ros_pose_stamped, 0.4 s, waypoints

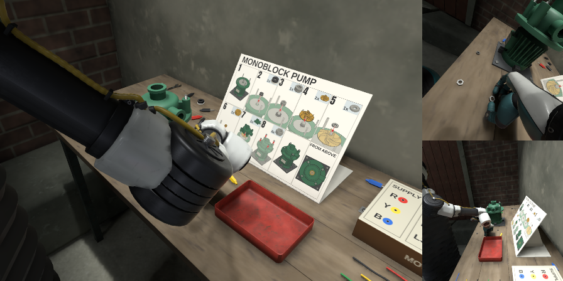R 296 -444 0, -9 15 -98, 86 51 0, 10, tips 17 29 106, 17 65 108, 7 43 73, -9 40 63, -22 40 56. Base. Camera -301 -446 592, 82 -7 -57, -10 -100 -1
pose: {position: {x: 0.2957, y: -0.4441, z: 0.0004}, orientation: {x: -0.494, y: -0.865, z: -0.044, w: 0.075}}
gripper: {position: 0.0105}
thumb: {thumb_x: 0.0170, thumb_y: 0.0287, thumb_z: 0.1063}
index: {index_x: 0.0174, index_y: 0.0652, index_z: 0.1079}
middle: {middle_x: 0.0066, middle_y: 0.0431, middle_z: 0.0728}
ring: {ring_x: -0.0095, ring_y: 0.0402, ring_z: 0.0626}
little: {little_x: -0.0220, little_y: 0.0401, little_z: 0.0557}
base: {forward: 0.0000, left: 0.0000, turn_left: 0.000}

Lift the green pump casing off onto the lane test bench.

pose: {position: {x: 0.3504, y: -0.4437, z: 0.1397}, orientation: {x: -0.312, y: -0.948, z: -0.018, w: 0.056}}
gripper: {position: 0.0109}
thumb: {thumb_x: 0.0169, thumb_y: 0.0288, thumb_z: 0.1061}
index: {index_x: 0.0178, index_y: 0.0647, index_z: 0.1079}
middle: {middle_x: 0.0066, middle_y: 0.0431, middle_z: 0.0730}
ring: {ring_x: -0.0095, ring_y: 0.0396, ring_z: 0.0660}
little: {little_x: -0.0211, little_y: 0.0391, little_z: 0.0600}
base: {forward: 0.0002, left: 0.0000, turn_left: 0.000}
